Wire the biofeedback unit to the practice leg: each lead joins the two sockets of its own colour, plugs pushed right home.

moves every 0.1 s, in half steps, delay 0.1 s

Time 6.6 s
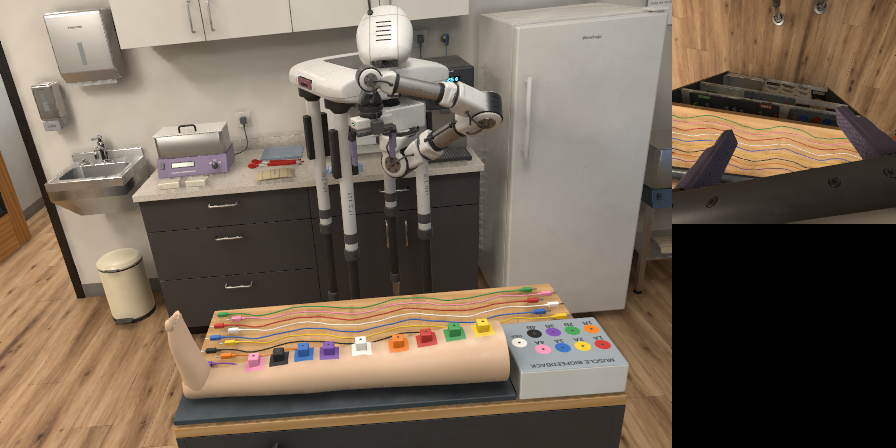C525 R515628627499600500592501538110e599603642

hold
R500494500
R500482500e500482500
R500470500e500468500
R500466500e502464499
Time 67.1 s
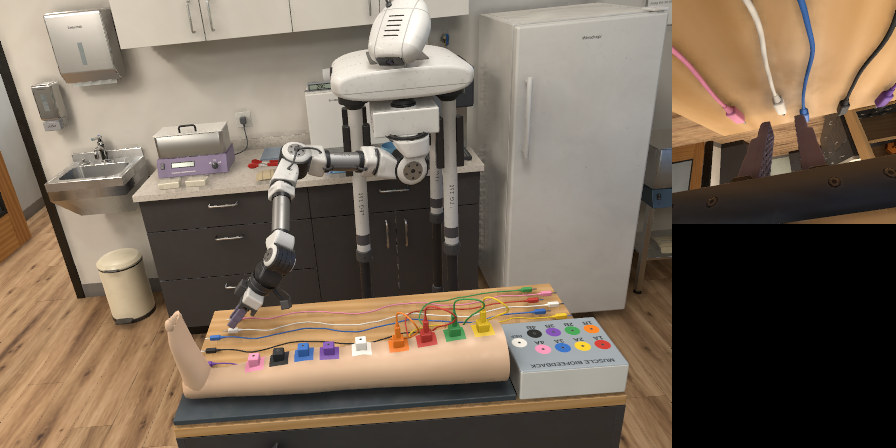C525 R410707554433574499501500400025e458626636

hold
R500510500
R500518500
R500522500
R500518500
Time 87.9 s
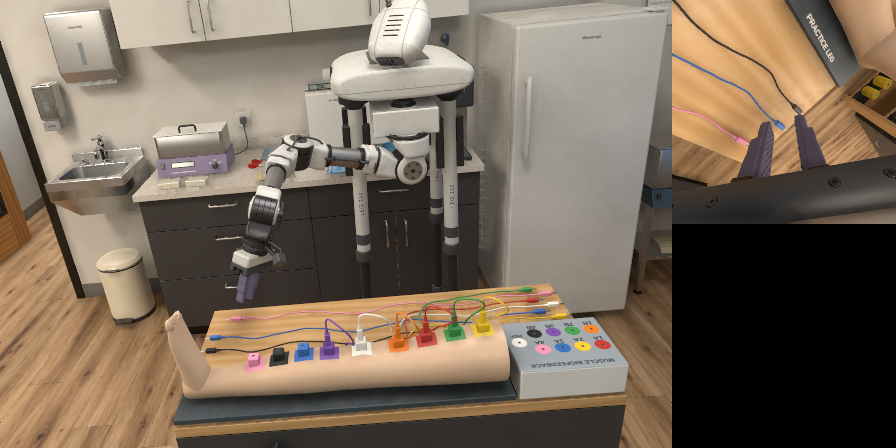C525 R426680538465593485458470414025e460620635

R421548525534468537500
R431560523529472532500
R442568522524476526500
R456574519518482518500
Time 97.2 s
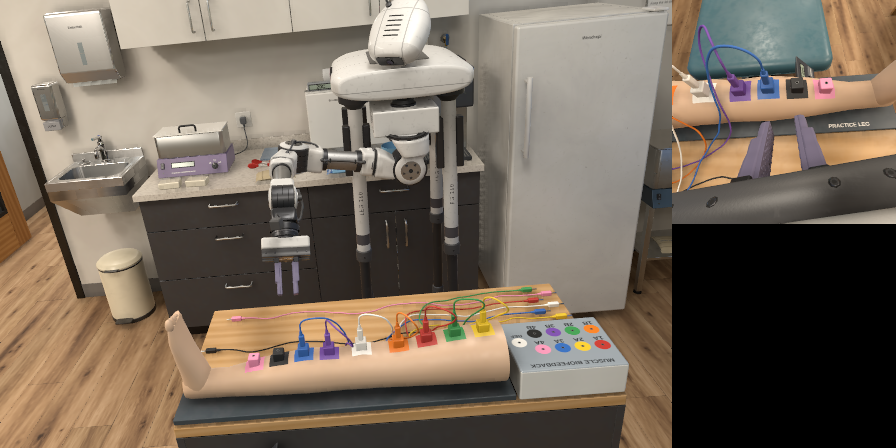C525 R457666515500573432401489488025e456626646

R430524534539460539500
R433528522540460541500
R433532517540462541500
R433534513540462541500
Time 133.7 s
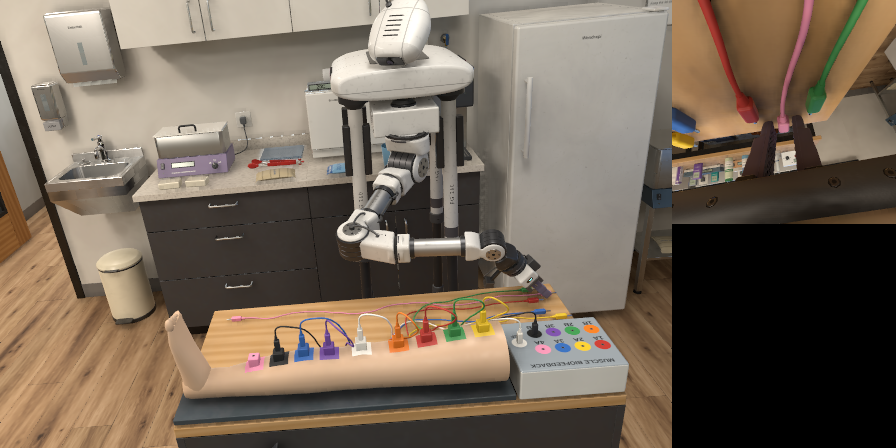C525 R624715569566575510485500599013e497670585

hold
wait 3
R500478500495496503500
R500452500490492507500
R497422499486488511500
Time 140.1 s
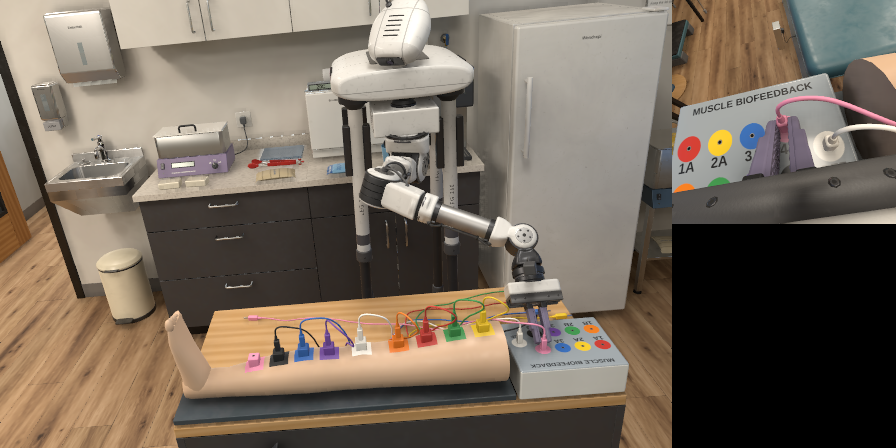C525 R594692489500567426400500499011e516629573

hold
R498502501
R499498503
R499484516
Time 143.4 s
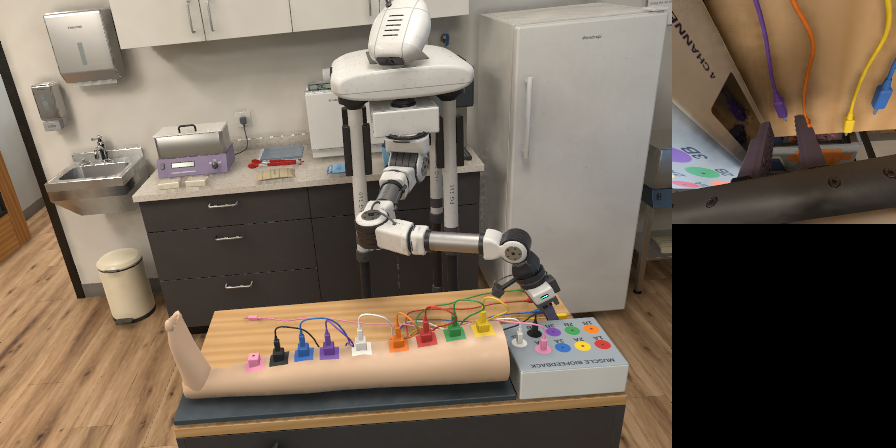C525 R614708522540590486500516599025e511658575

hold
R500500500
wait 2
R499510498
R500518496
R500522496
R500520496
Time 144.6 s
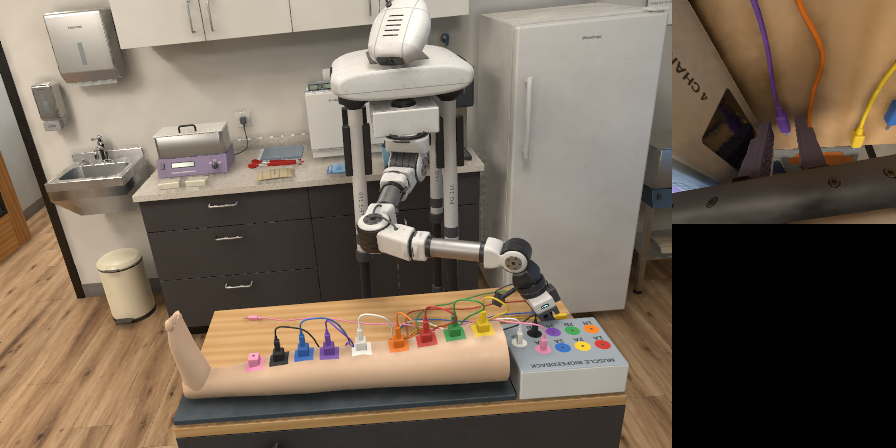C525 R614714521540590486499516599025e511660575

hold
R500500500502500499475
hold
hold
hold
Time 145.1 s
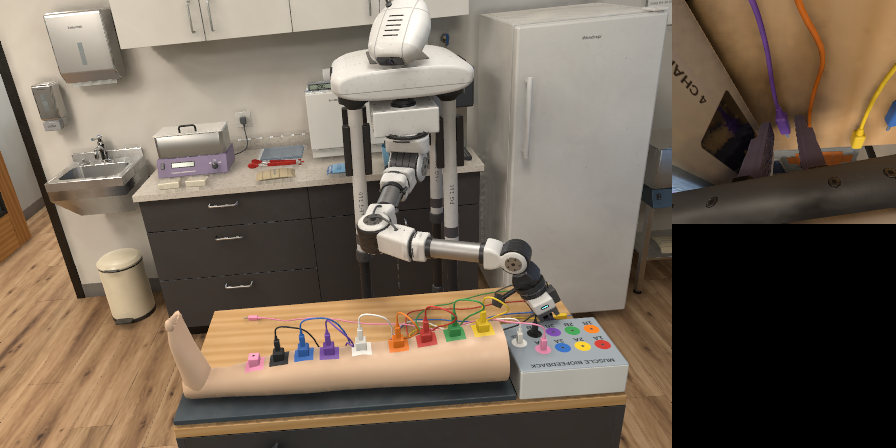C525 R614714521541590486499515599018e511661575

hold
hold
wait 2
R499478503498500501500
R499454507495498503500
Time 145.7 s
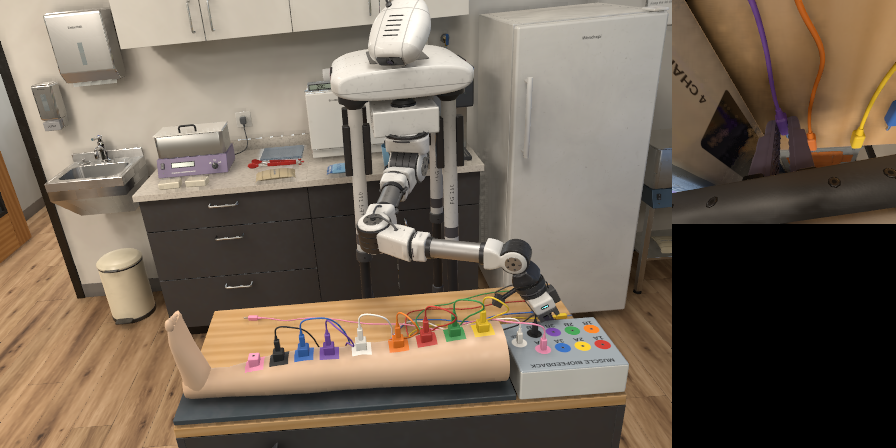C525 R614714521541590486499515599011e511661575

R497424512491492509500
R495410513486484516500
R494410505476474528500
R489428496467468536500
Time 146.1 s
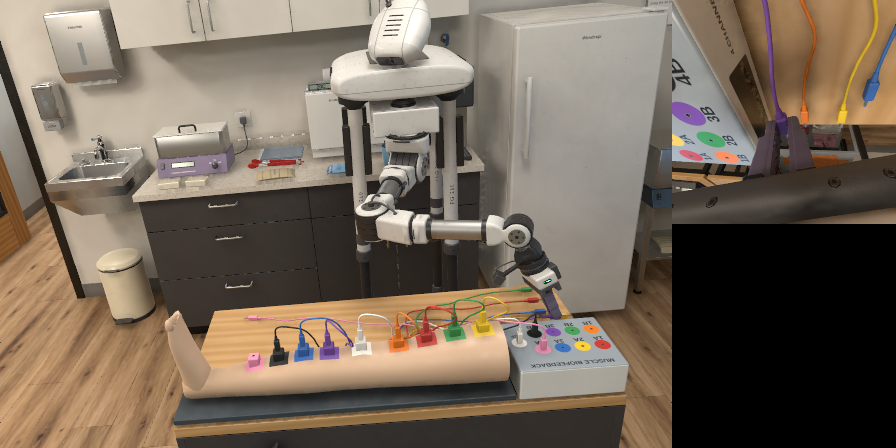C525 R613698523535592481490523597011e511652574

R486446489464464540500
R487458486462462541500
R486464485461462539500
R485468483461462539500
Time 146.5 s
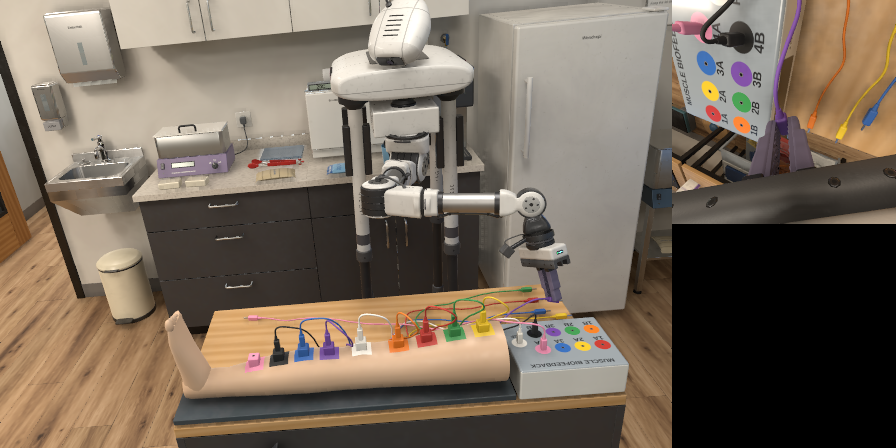C525 R610687521515592464458539582011e515635573

R485472483462462541500
R485474483462464541500
R486472480462464541500
R486472480461462539500
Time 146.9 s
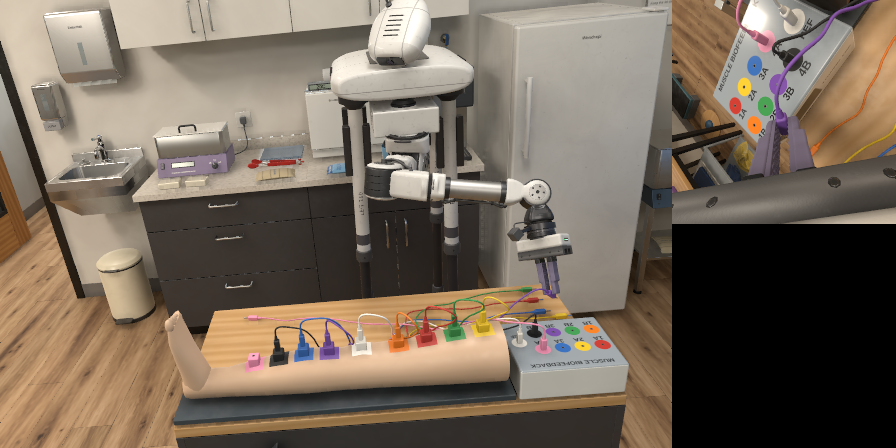C525 R608681518504583445430542558011e518624574

R486474480461462539500
R483476479461462539500e490486507
R484478477462462541500e489494505
R485486474461464539500
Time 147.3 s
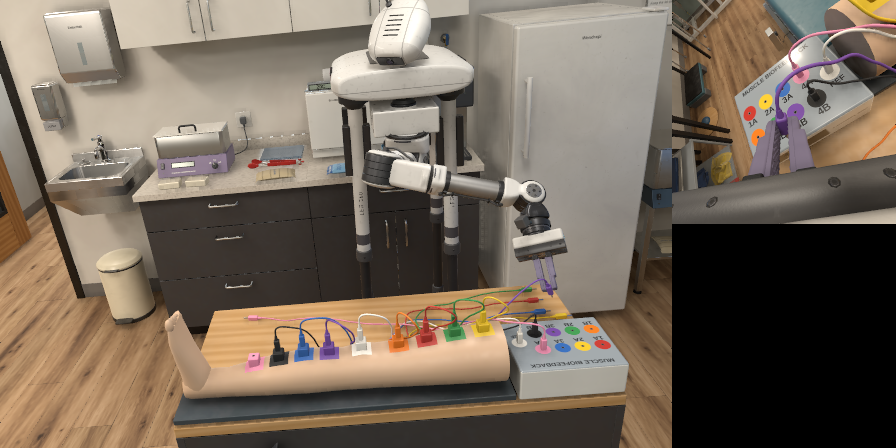C525 R604675513500563422406527522011e518617576

R490500469462466536500
R493516463469470533500
R498538463480478523500
R500552469488488512500
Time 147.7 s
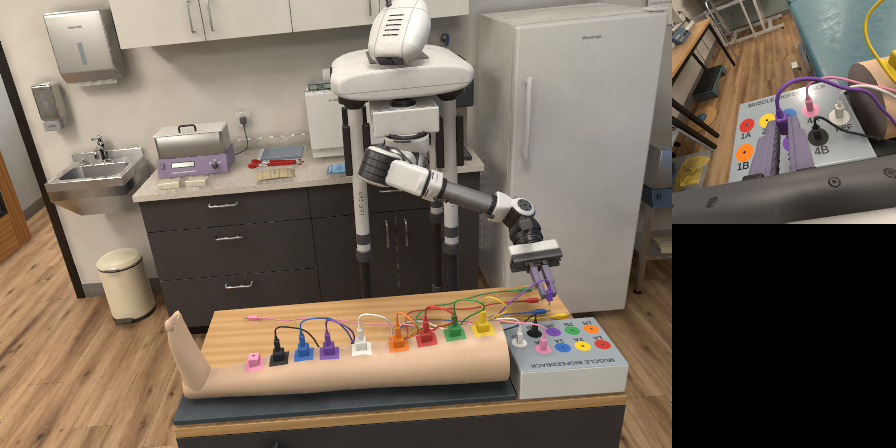C525 R602675508505545411400506498011e517616577

R502552481e509532487
R501538493e509522491
R500520500500500500500
hold
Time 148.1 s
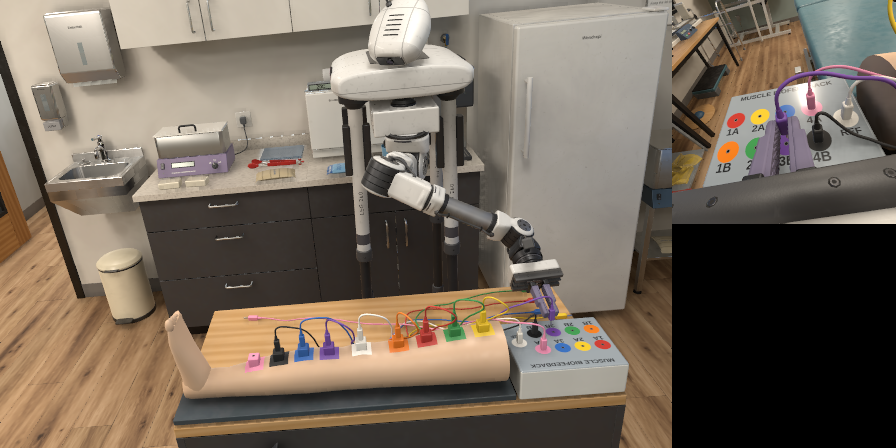C525 R603685503507541409400500492011e519622574

hold
hold
R505506497
R511512495498500501500
R509518496
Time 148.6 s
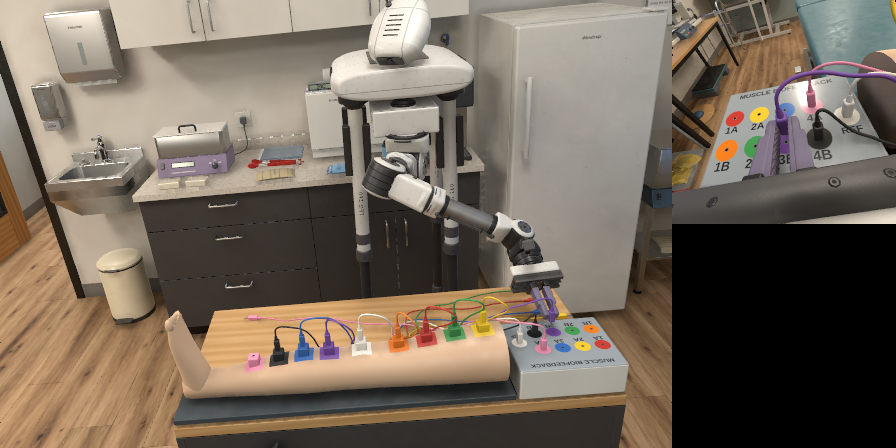C525 R603686503507541409400500492011e519623574

R504518498
R500520500
R500522500
hold
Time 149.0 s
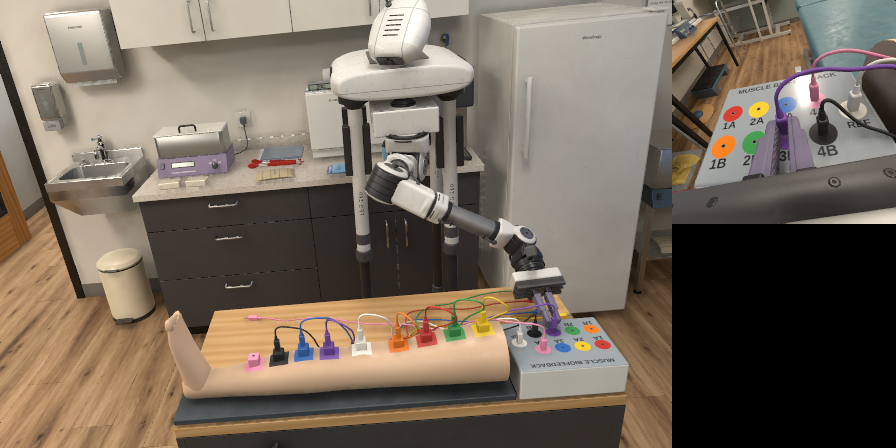C525 R604690503507540409400500492011e521626573

R500510500503500501500
hold
hold
R499518498504500500500
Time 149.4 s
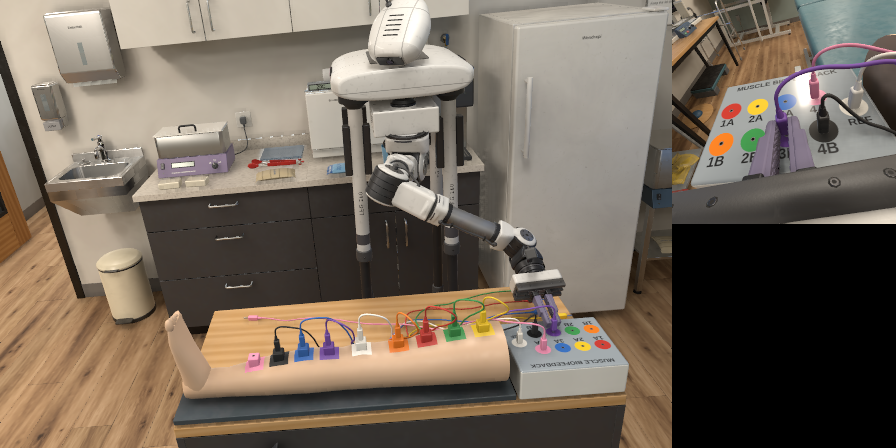C525 R604691503507540409400500492011e521627572

R500532496e507508496
R500540496507500501500e511514495
R499546494
R499542494509500500500
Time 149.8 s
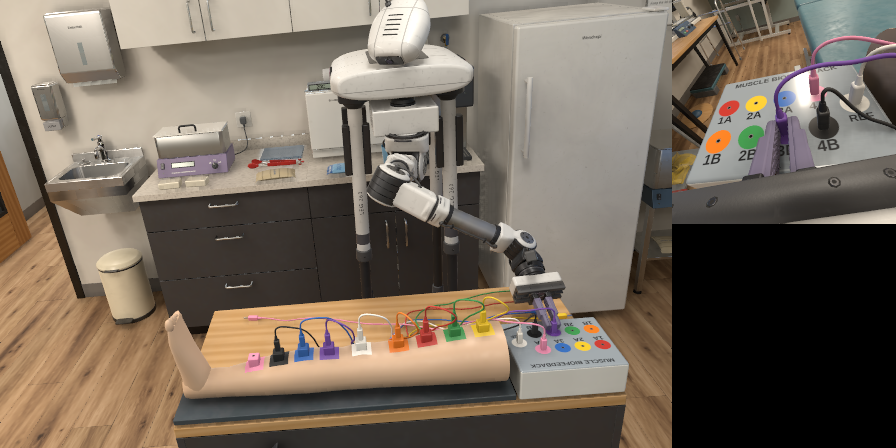C525 R604693503507540409400499492011e522628572

R499540494
R498524496506500499500
R499510498504500500500
R500502500502500499500
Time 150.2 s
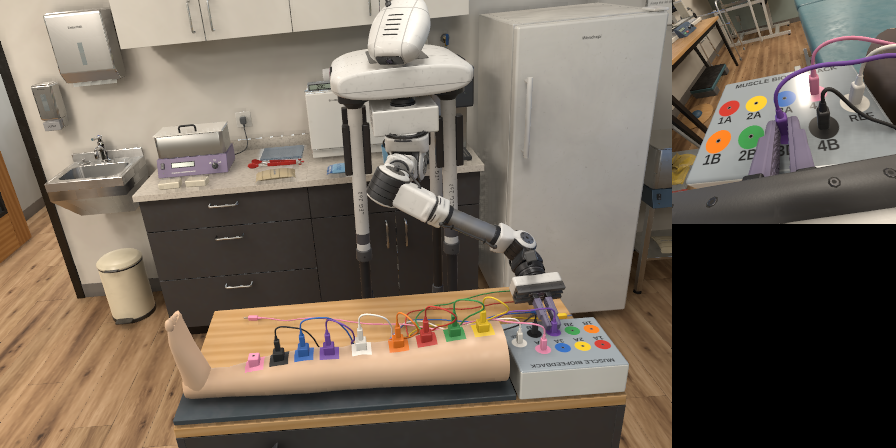C525 R604693503507540408400499492011e522628572

R500496500
R500494500500500500500
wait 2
R498500501
R498506501
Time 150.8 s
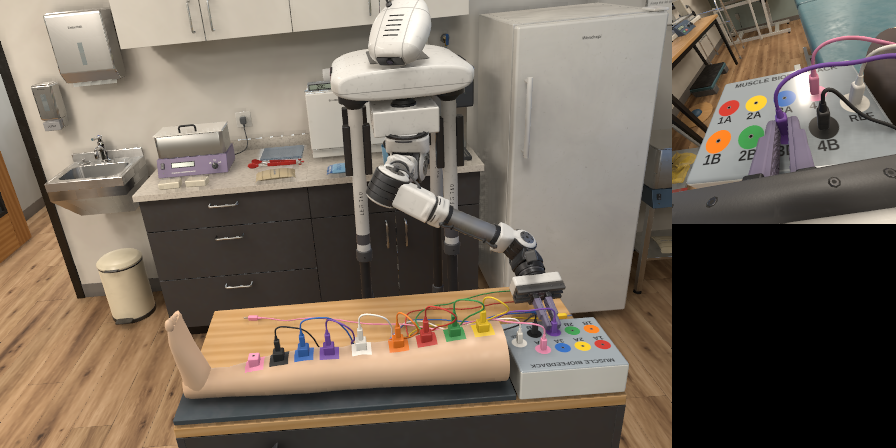C525 R604693503507541409400500492011e521628572

hold
R500506500500500500514
R500504500
hold
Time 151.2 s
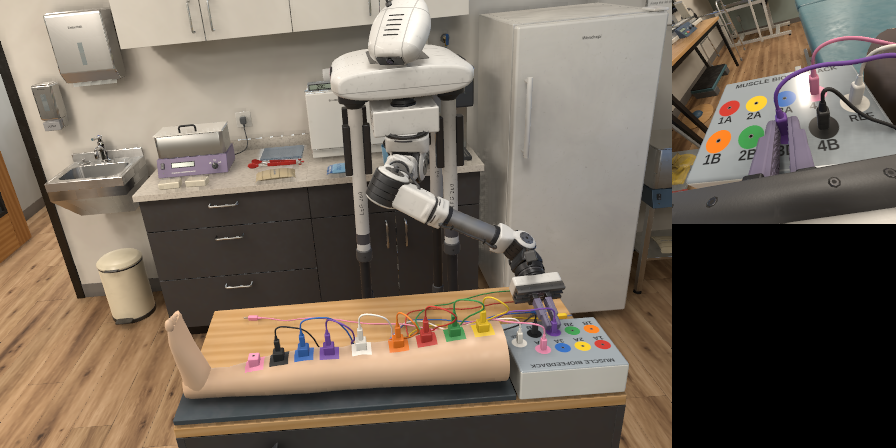C525 R604693503507539408400500492011e521628572

R498502501
hold
hold
R501498502e503492501
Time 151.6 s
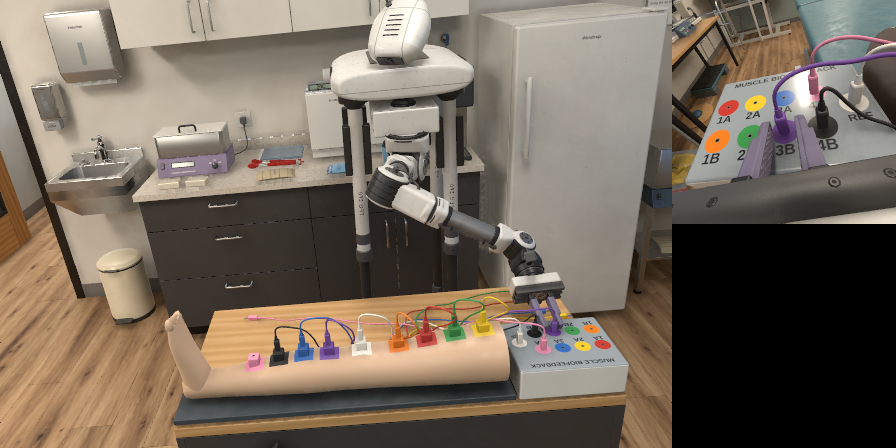C525 R604693503507540408400500492025e521628572

R499486516e502482504
R499470534502502499500
R496450555509508491500
R498442568518514482500
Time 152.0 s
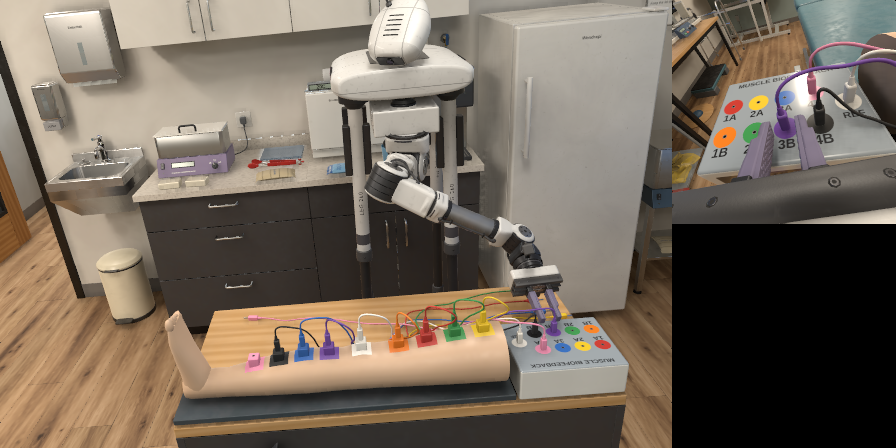C525 R604689507507541409400501493025e520625573

R497450566531522472500e477470516
R499464558541528465500
R501472548545532460500
R503478543547532459500
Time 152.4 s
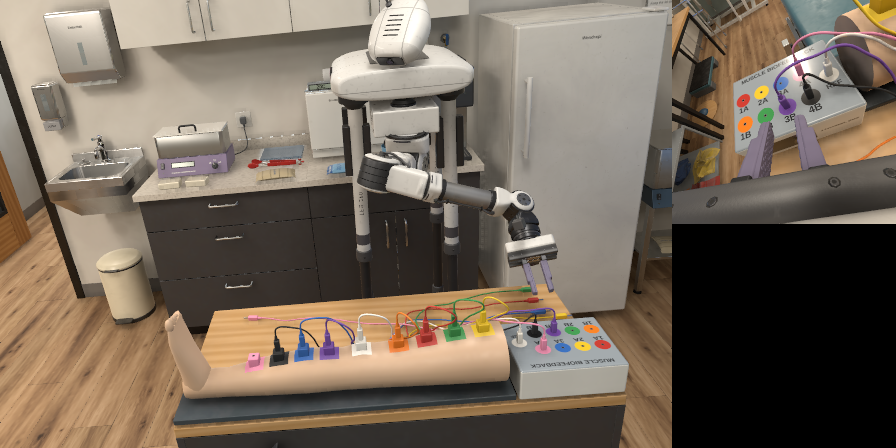C525 R603679520503559419403521512025e515620576

R504480540547532459500
R502480541545532460500
R502480541545532460500
R504482540545532460500
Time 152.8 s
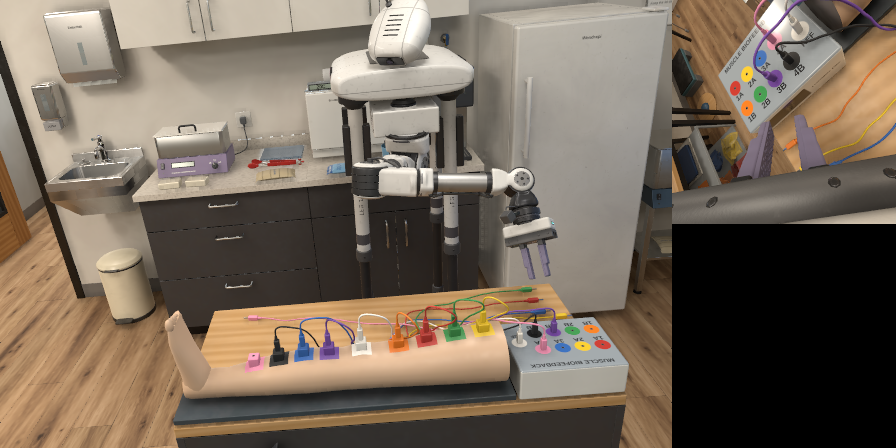C525 R604675529508580441418539543025e510624576

R506484539544532458500
R505486538544532458500
R507490537545532460500
R509494536545530460500
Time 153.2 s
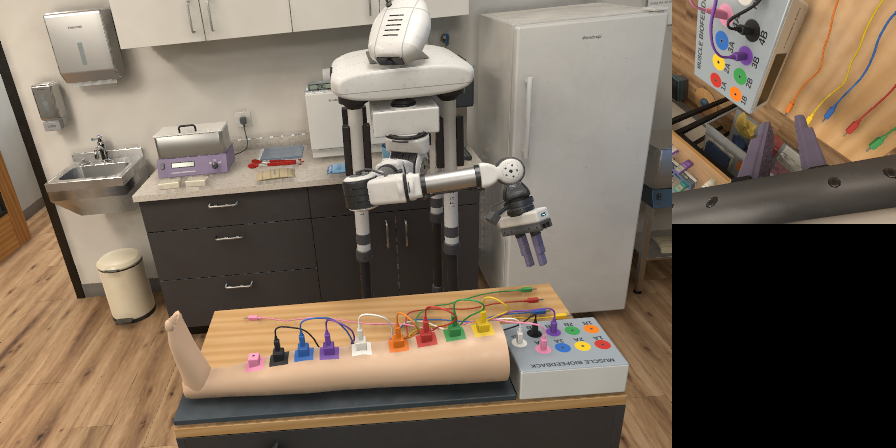C525 R605673536521590462441542569025e505632577

R512500534545530460500
R514508533544532458500
R521524530544532458500
R526542525543530461500
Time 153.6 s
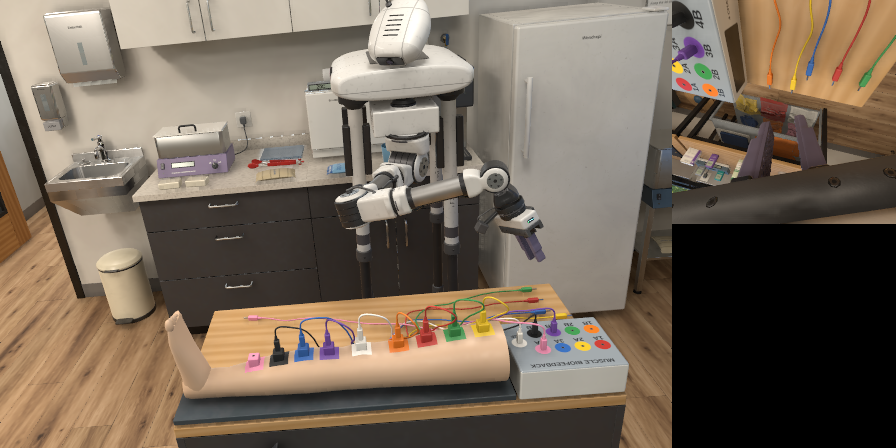C525 R608673544544589487474527593025e499644579

R525566519537526466500
R520582513532522473500
R512590507522514481500
R508592503514510487500
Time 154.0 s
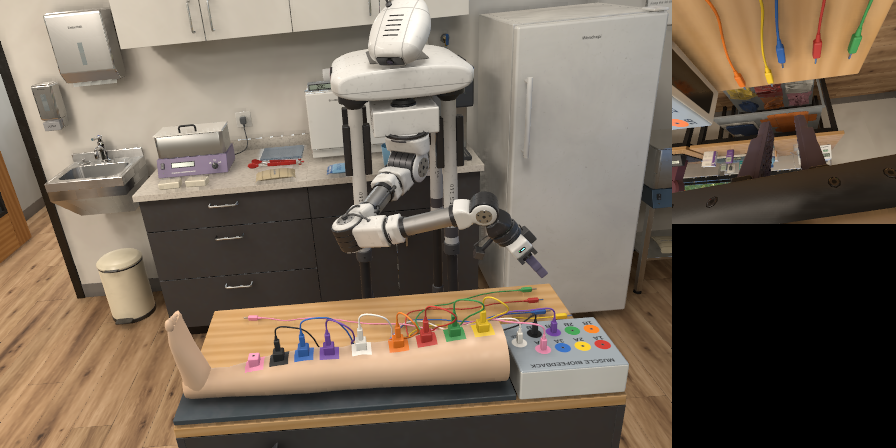C525 R612687548562578499495506600025e496663583

R504588503507506492500
R503578501505504496500
R500560500503502496500
R499542498503502496500
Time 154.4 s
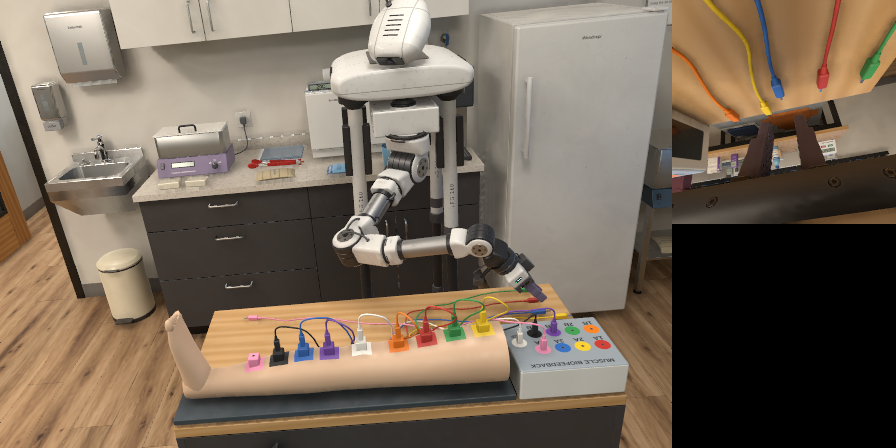C525 R613705548566575500499501600025e495676589

R500520500
R500506500
hold
hold
R498508501
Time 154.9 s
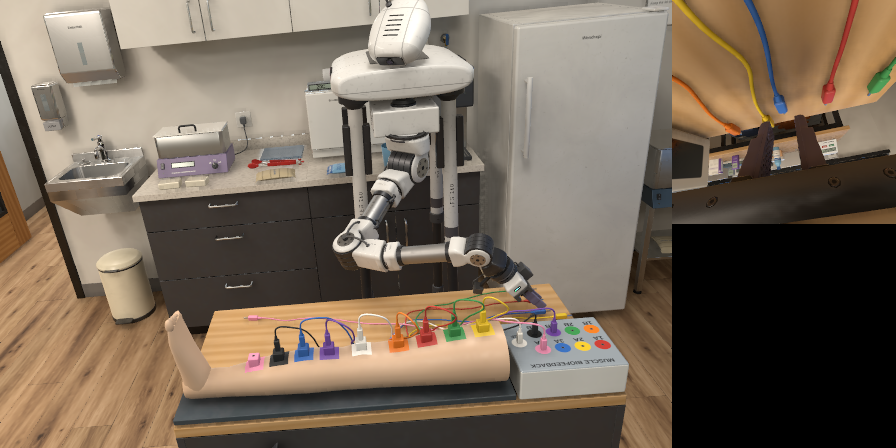C525 R613709548567574500500500600025e495680590

R498518501
R498522501
R500520500
R500518500
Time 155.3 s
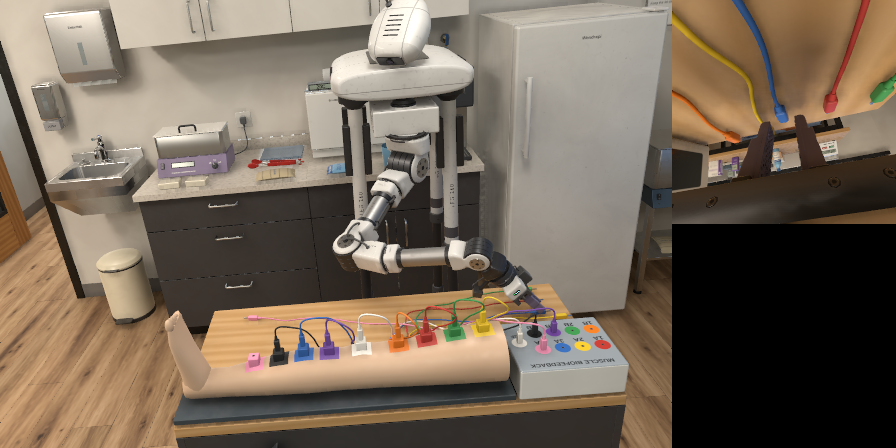C525 R613712548567574501499500600025e495681591

R500516500
hold
hold
hold
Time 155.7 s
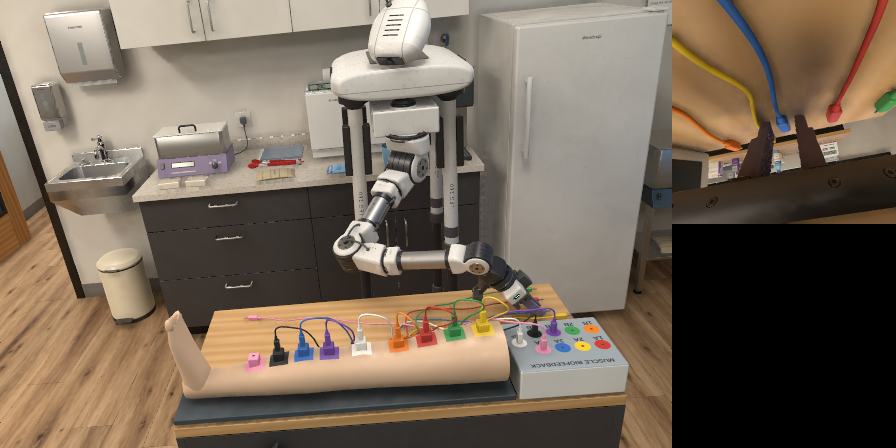C525 R613715548567574500500500600025e495683592

R500500500501500502475
hold
hold
hold
hold
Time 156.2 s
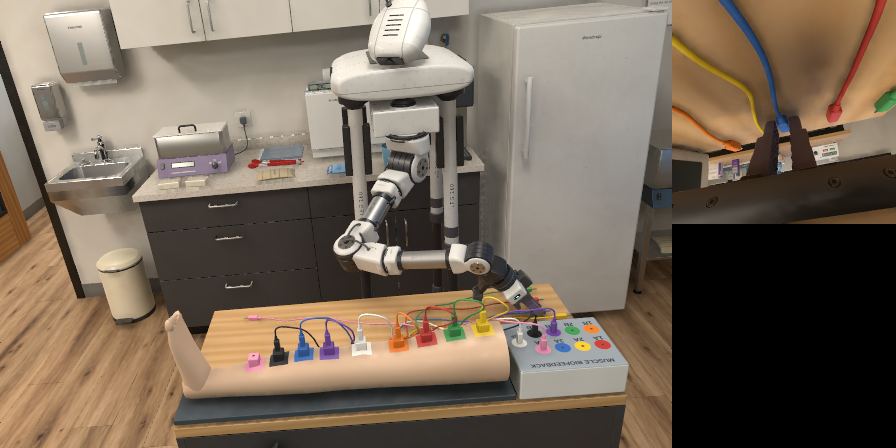C525 R613715548567574501500499600012e495682592

hold
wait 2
R500480500495496503500
R500454500490492507500
R498424496485486514500
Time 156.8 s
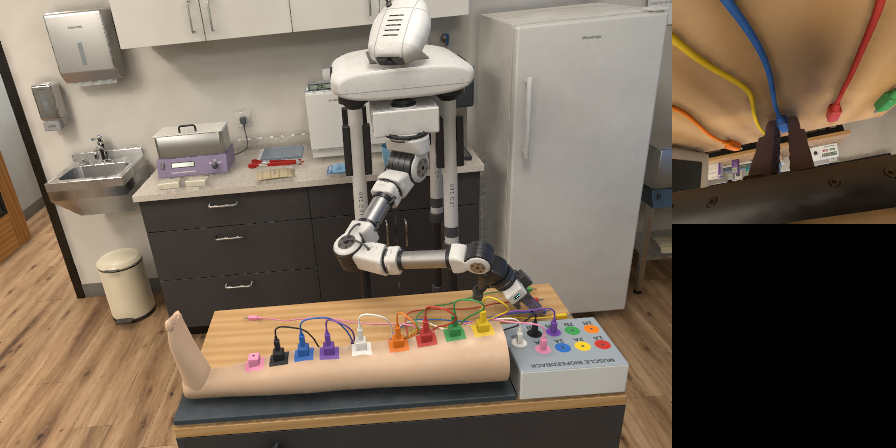C525 R613714548567575501499500600011e495681591

R497408490481480520500
R496410473472472529500
R492424457466464535500
R490444443462462536500
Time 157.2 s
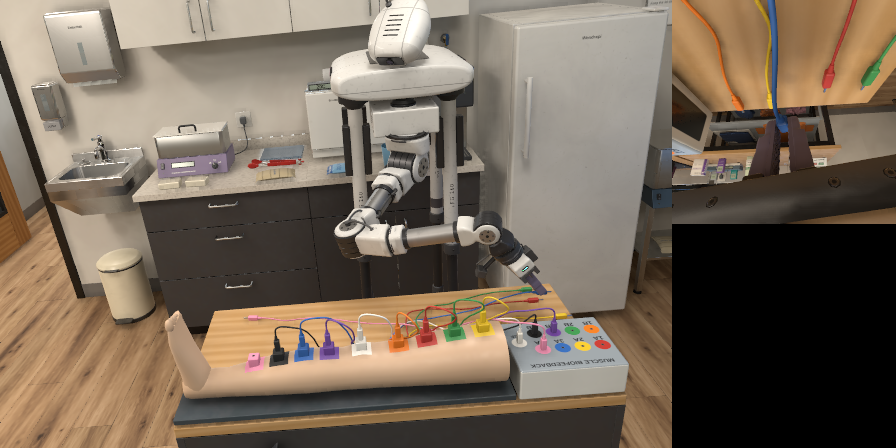C525 R612696546555583498484513598011e498664582

R488460435460462537500
R488468430460462537500
R488470430460462537500
R486470431460462537500
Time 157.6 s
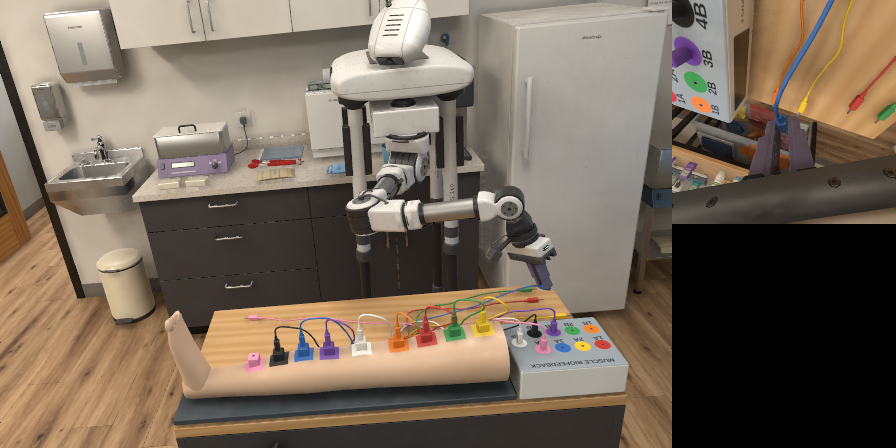C525 R610686533534593486453530583011e507646575

R486472431461462539500
R486472431461462539500
R488472430460462537500
R486470431460462537500
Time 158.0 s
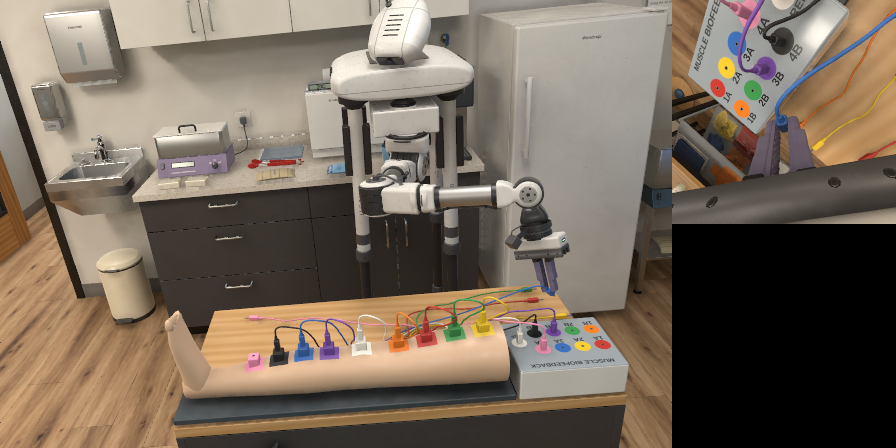C525 R607680519514593467424532557011e515633573

R486470431460462537500
R485474429460462537500
R487480428460462537500
R491500427463464534500
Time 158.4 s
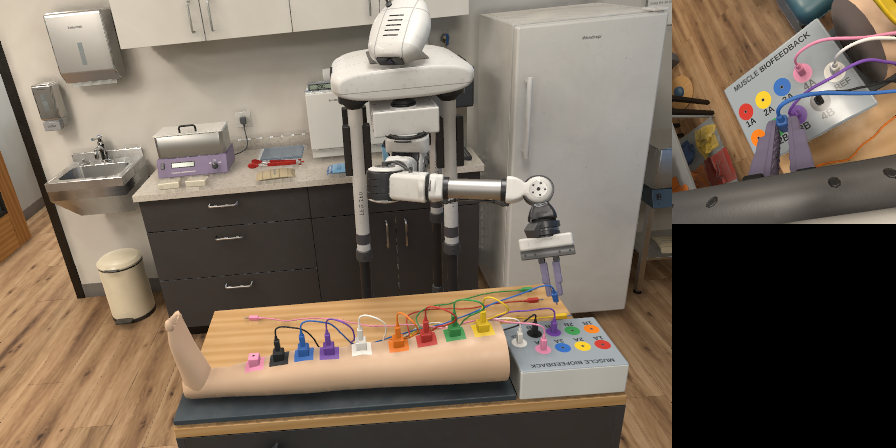C525 R604674504502583444405520526011e520625573

R493522430469470528500
R495546444478480519500
R499556462487488511500
R502552481
